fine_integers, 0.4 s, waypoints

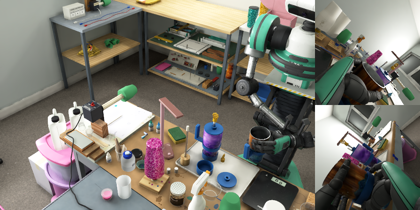R 425 9 97, 99 11 1, 11 -99 -6, 48, tips 3 4 123, 16 91 125, 7 44 66, -10 41 60, -21 41 54. L 445 3 166, 15 -99 -5, -99 -15 -7, 71, tips 29 -4 124, 20 -92 125, 3 -89 125, -13 -88 121, -28 -90 109. Base. Camera 1502 286 1051, -63 -51 -58, -63 78 0
42488,885,9702,-21355,-497,-21401,4780,312,446,12277,1581,9066,12509,651,4387,6616,-983,4063,6009,-2104,4068,5449,44458,304,16594,13273,-12207,13474,7132,2940,-432,12396,2031,-9226,12461,283,-8902,12510,-1299,-8764,12116,-2798,-8951,10918,0,0,0

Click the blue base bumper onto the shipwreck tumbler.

42691,911,7931,-21198,74,-21051,3293,1374,2313,12318,1585,7282,12482,654,4487,6271,-983,4163,5709,-2151,4149,5144,44164,266,16350,13251,-12094,13441,5668,2482,-6751,10482,2016,-5351,11929,490,-6798,12112,-1194,-7822,12067,-2800,-8742,11017,5,-2,0
